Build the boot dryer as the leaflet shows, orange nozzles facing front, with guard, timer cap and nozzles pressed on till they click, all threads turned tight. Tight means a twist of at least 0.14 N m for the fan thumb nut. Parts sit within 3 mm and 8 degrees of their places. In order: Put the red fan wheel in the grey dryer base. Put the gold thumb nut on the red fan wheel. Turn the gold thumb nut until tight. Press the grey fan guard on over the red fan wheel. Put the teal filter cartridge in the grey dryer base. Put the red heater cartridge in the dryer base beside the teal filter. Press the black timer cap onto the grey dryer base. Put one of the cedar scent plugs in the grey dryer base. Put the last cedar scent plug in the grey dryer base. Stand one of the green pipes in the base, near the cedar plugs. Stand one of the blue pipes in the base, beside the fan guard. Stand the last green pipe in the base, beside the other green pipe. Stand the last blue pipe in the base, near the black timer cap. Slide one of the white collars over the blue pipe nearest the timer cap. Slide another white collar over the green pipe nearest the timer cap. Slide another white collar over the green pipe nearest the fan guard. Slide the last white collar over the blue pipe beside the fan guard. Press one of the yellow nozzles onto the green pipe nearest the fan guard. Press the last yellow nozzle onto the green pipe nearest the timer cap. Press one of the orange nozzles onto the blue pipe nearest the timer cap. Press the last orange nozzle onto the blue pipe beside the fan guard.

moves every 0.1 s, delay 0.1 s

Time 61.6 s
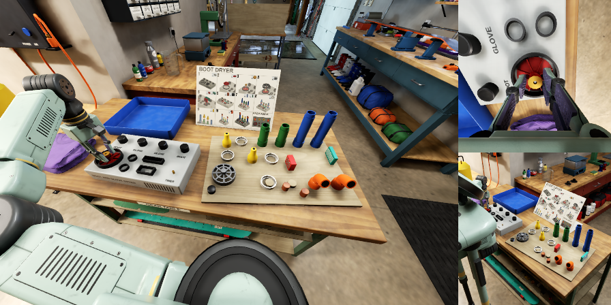C546 R383604351500600500484500401030e416562269

R500500500500446500500
R500500500500445500500
R500500500500445500500e500501500
R500500500500447500500
R500500500500447499500
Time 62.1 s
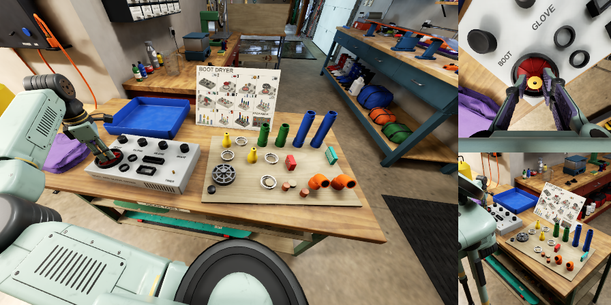C546 R383605351500600500573500432030e416561269

R500499500500446500500
R500500500500445500500
R500500500500446500500
R500501499500446500500
R500500499500446500500
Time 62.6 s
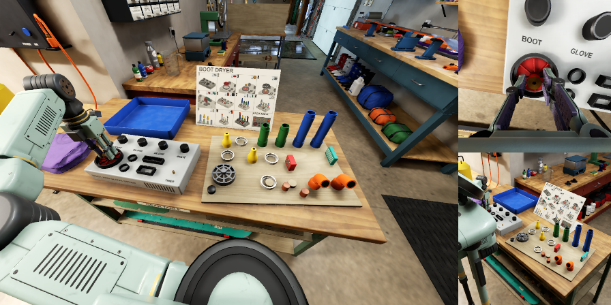C546 R383605351500600500595500532030e416560269

R500500500500446500500
R500500500500447500500
R500500500500447500500
R500500500500446500500
R500500500500447500500
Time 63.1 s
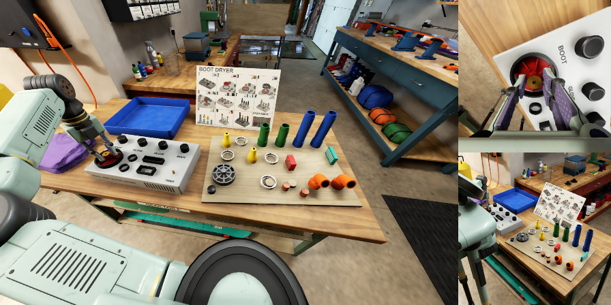C546 R383605351500600500528500596030e417558268

R500500500500447500500
R500500500500445500500e500500499
R500500500500446500500
R500500500500446500500
R500500500500446500500
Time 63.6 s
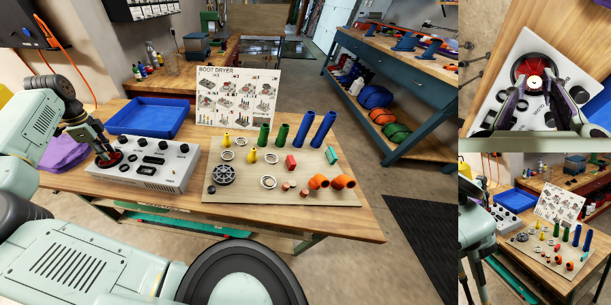C546 R383605351500600500436500577030e417557268

R500499500500446500500
R500499500500449500500
R500500500500468500500
hold
R500500500500498500500
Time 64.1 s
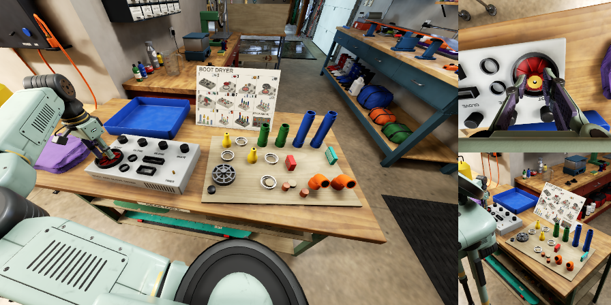C546 R383605351500600500404500529030e417555268

R500500500
hold
R500500500500504500485
R500500500500522500500
R500500500500542500500
R500500500500553500500
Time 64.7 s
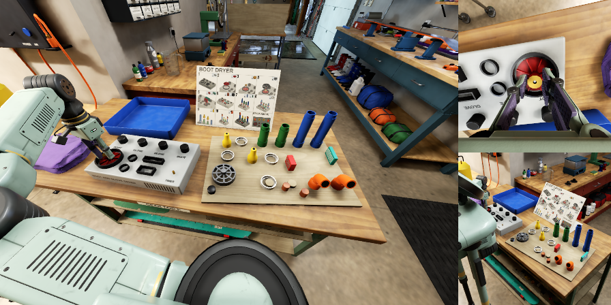C546 R383605351500600500412500548024e417556268

R499500500500555500500
R499500500500556500500
R499500501500556500490
R500500501500556500500
R500500501500554500500
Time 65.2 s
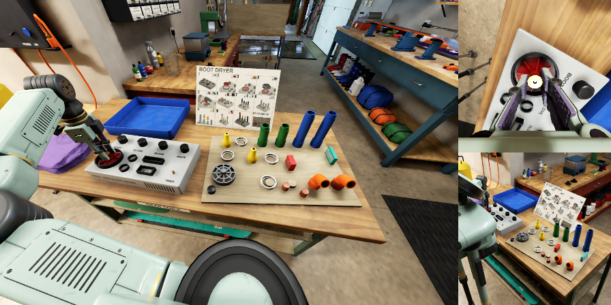C546 R383605351500600500493500600023e417558268

R500500501500554500500
R500500501500556500500
R500500501500556500500
R500500501500555500500
R500500501500554500500
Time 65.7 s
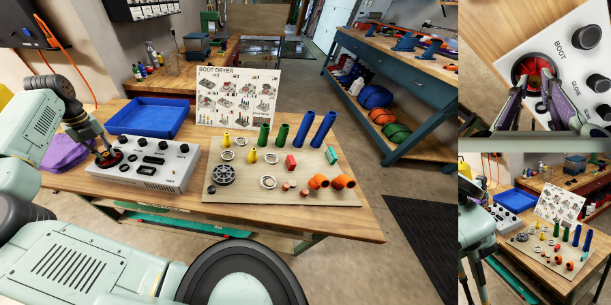C546 R383605350500600500585500552023e416559268

R500500501500555500500
R501500501500556500500
R501500501500555500500
R501500501500555499500
R501500501500555499500
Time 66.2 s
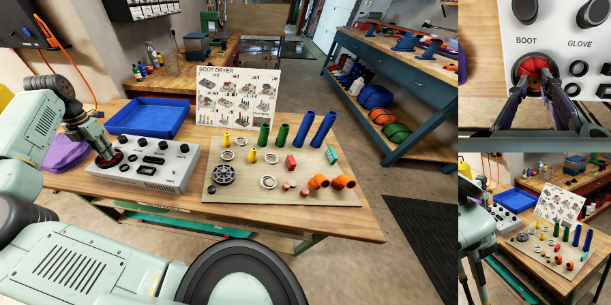C546 R382605351500600500594500467023e416561268

R501500501500556500500
R501500501500555500500
R501500500500555500500
R501500500500556500500
R501500500500556500500
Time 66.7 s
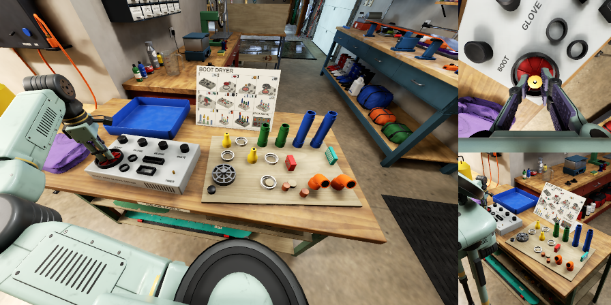C546 R382605351500600500524500403023e416562269

R501500500500556500500
R500500500500557500500
R499500501500553500500
R500500501500535500500
R500500500500515500500
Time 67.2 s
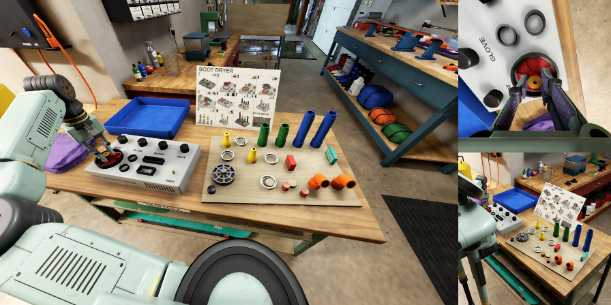C546 R383605351500600500434500425023e416562269

hold
R500499500
R500499500500500500515
hold
hold
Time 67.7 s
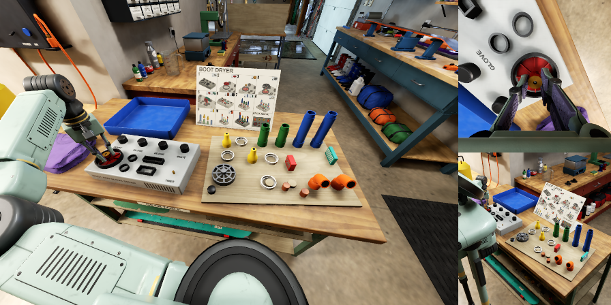C546 R383605351500600500432500426025e416562269

hold
hold
hold
R500499500
R500493500
R501484500
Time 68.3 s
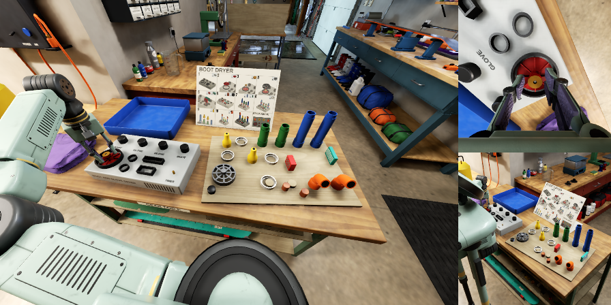C546 R383604351500600500432500427038e416562269

R508474499
R517469498e504478495
R532476497e502480487
R544488495
R553498495
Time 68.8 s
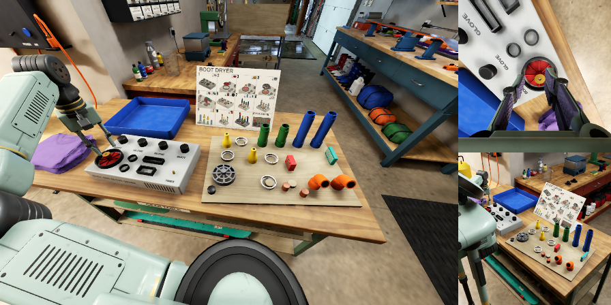C546 R392593350500600500432500427038e417554265

R555503495500499499500
R557504495500498499500
R556504494
R557504494500499499500
R557504494500499499500
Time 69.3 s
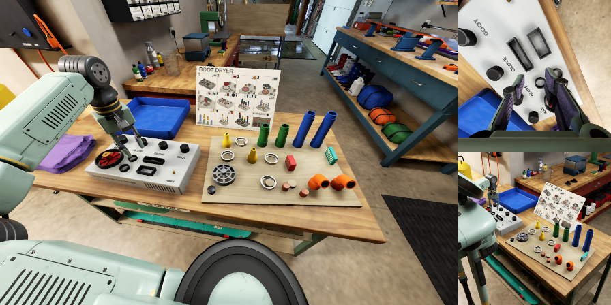C546 R421594347499600500433500425038e416553259

R558504495500498499500
R557504495
R558504495500499499500
R558504495500499499500e505491512
R558504495
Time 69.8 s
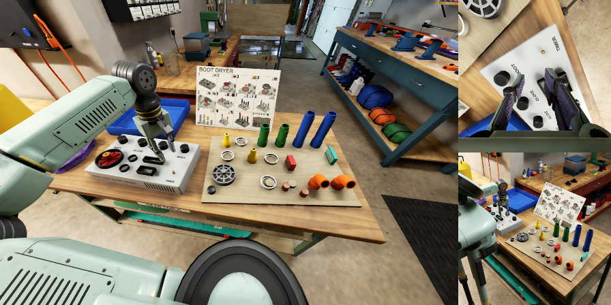C546 R451596344499600501435500424038e418550262

R557504494499498499500e505497521
R557504495e506500526
R556504495500499499500
R557504495500499499500
R557504494500499499500
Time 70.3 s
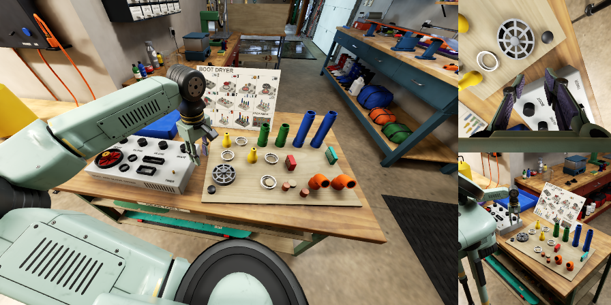C546 R480597341499600500437500422038e422547275

R556505495500499499500
R553506495e517498536
R543513496
R530521497
R516523499
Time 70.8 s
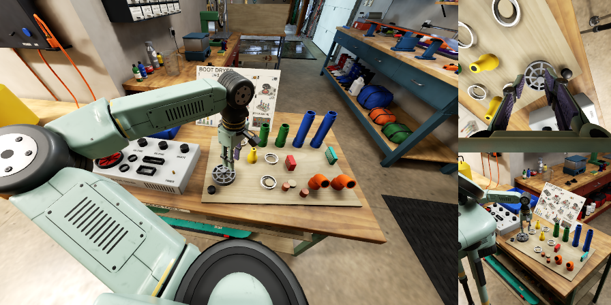C546 R507604339499600500438500421038e430545291

R506519500
R500510500
hold
hold
hold
